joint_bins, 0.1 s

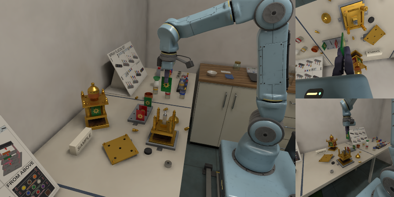R joints 14 8 7 105 -24 79 -28, 464 -54 275, 1 -1 -100, 1 100 -1, 3. Torso joints 507. Base. Camera 347 724 590, 22 -86 -46, -96 -26 3

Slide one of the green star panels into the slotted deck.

127 130 128 139 133 112 135 0 128 128 128 128
